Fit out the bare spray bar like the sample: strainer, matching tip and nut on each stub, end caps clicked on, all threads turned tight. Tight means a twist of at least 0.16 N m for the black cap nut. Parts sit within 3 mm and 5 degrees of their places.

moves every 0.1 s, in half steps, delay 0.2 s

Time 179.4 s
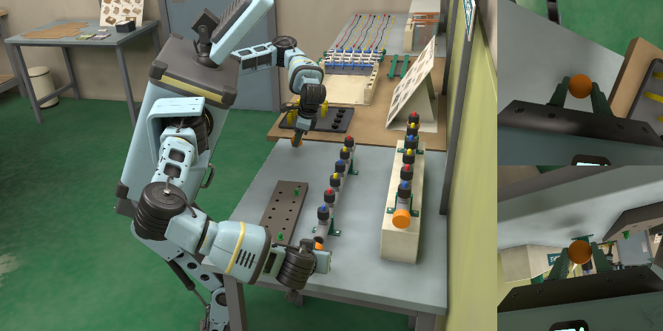C530 R528701488530550581406501534039e443641457 L533703645472595516502484599039e525635708

L540498498504390498500e484502524
L538498496504392504500e484502524
L540500496504392510500e486504520
L540498496504392518500e488504516
L538500498504392524500e488506516
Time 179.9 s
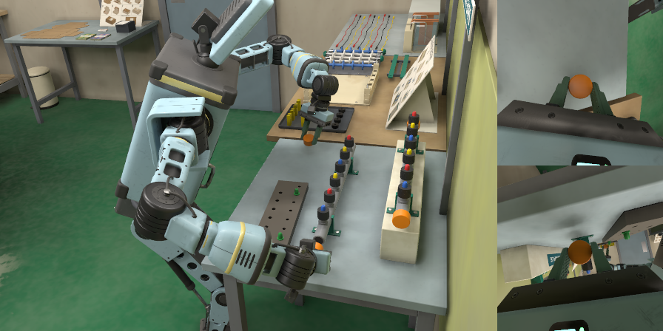C530 R528702488530550581406501534039e443641457 L544703644471595489416480550039e521636715

L538500498504394528500e490508514
L538500496504398534500e494508508
L538498496507398542500e498508502
L538498496507400546500e500508500
L538500496507404552500e504508496
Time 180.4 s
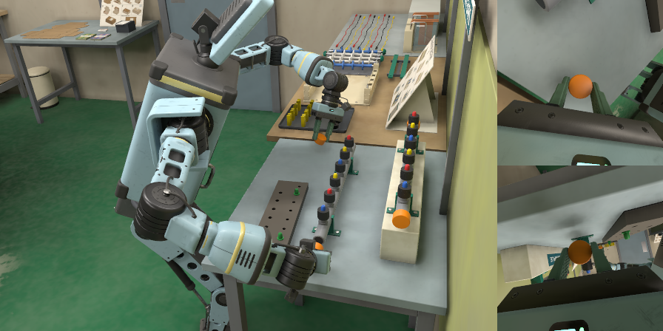C530 R528701488530550581406501534039e443641457 L555702643470588462421455458039e519638717

L540500496505406558500e504510494
L544498495505410562500e508512488
L544498495505414566500e512514484
L544500493507418572500e514530480
L548498493507422576500e512552478
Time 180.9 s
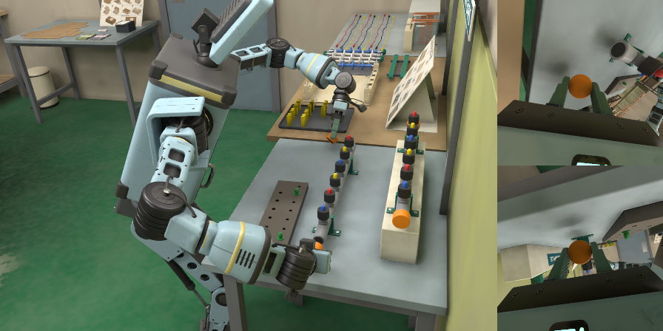C530 R528701488530550581406501534039e443641457 L566702641469573439512440421039e521641715

L550498489505426580500e512570470
L550502487505432580500e513570460
L538502478503450566500e511552458
L520502468501468546500e510532468
L508500476502484524500
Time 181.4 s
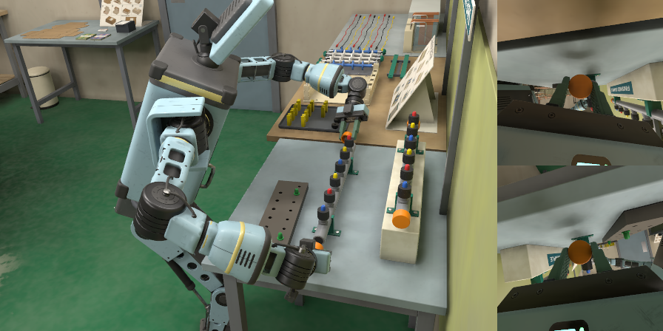C530 R528701488530550581406501534039e443641457 L580702639470554421589485456039e525657705

L502500492502494508500
L500498500500498500500
hold
hold
hold
